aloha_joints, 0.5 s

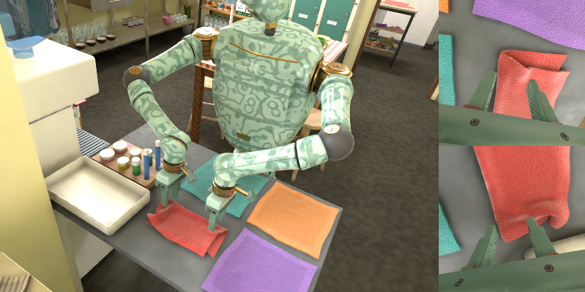R joints 85 22 -101 89 93 -84 7, 516 -80 44, 13 1 -99, 99 -1 13, 44. L joints 94 21 -114 91 -124 73 -35, 513 96 43, 13 0 -99, 99 0 13, 46. Torso joints 280. Base. Camera 1133 364 816, -74 -35 -58, -49 86 11
[1.649, 0.374, -1.991, 1.588, -2.170, 1.281, -0.612, 0.42, 1.490, 0.385, -1.762, 1.557, 1.632, -1.466, 0.129, 0.40, 0.280, 0.000, 0.000, 0.000]

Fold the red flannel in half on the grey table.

[1.606, 0.356, -2.002, 1.548, -2.197, 1.247, -0.596, 0.39, 1.450, 0.372, -1.767, 1.518, 1.588, -1.432, 0.105, 0.40, 0.280, 0.000, 0.000, 0.000]
